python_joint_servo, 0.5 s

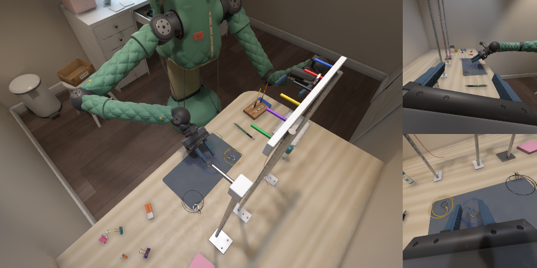R joints 39 74 -40 122 43 -51 -135, 776 -433 823, 83 12 -55, 14 -99 0, 38. L joints 42 14 -16 106 -86 72 -46, 774 1 978, 7 -100 -7, -98 -5 -21, 110. Torso joints 454. Camera 1077 -687 1590, -45 32 -83, 58 81 0
right.servo_j([0.686, 1.293, -0.697, 2.130, 0.747, -0.890, -2.357])
right.gripper.move(0.038)
left.servo_j([0.727, 0.252, -0.277, 1.859, -1.497, 1.258, -0.808])
left.gripper.move(0.110)
torso.move(0.454)

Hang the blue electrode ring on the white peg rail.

right.servo_j([0.673, 1.294, -0.706, 2.122, 0.743, -0.878, -2.357])
